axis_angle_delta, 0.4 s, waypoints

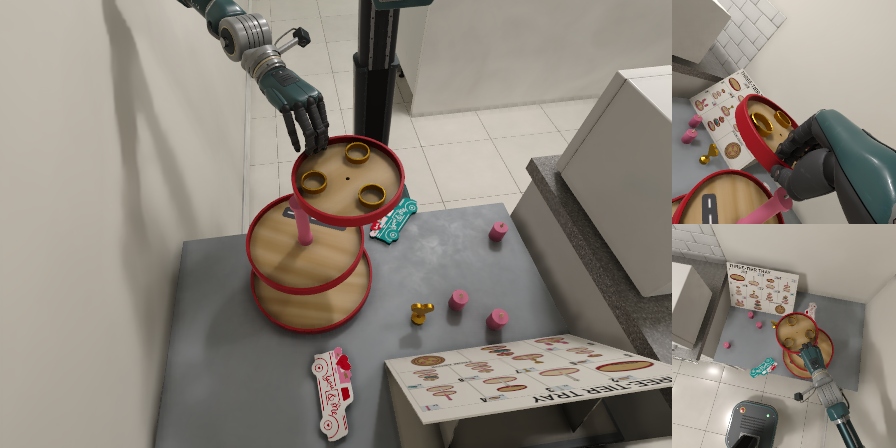R 528 -247 1136, 44 19 -88, 72 51 47, 0, tips 16 38 123, 21 53 126, 5 52 125, -12 57 121, -27 50 110. Base. Camera 1023 -267 1579, -58 5 -81, 13 99 -3

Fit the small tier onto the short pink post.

position: -0.5 -6.7 -1.0; rotation: 0.11 -0.22 0.97 2.4; gripper: 0.0; thumb: 0.2 3.3 -1.8; index: -0.2 -2.3 -1.2; middle: 0.0 -1.0 -0.5; ring: 0.0 -0.3 -0.1; little: 0.0 0.0 0.0
base: 0.0 0.0 0.0
